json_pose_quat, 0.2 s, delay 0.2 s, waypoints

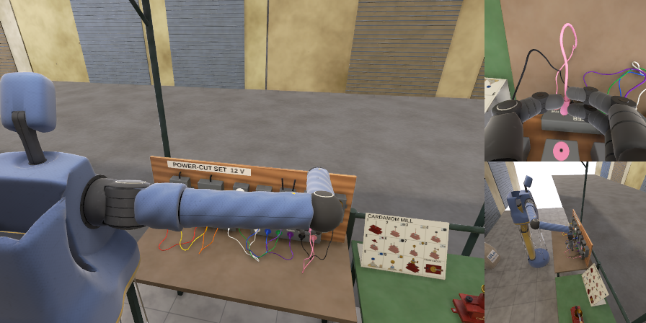R 593 -845 205, 13 -2 -99, 7 100 -1, 4, tips 0 -14 158, 15 11 159, -15 14 160. Base. Camera -585 -668 1197, 88 12 -46, 13 -99 -1
{"arm": {"position": [0.593, -0.845, 0.205], "rotation": [0.064, 0.035, 0.997, -0.007], "gripper": 0.004, "thumb": [0.000, -0.014, 0.158], "index": [0.015, 0.011, 0.159], "middle": [-0.015, 0.014, 0.160]}, "base": [0.000, 0.000, 0.000]}

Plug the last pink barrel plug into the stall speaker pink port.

{"arm": {"position": [0.649, -0.850, 0.204], "rotation": [0.066, 0.015, 0.998, -0.010], "gripper": 0.000, "thumb": [0.000, -0.007, 0.154], "index": [0.015, 0.007, 0.157], "middle": [-0.015, 0.007, 0.156]}, "base": [0.000, 0.000, 0.001]}
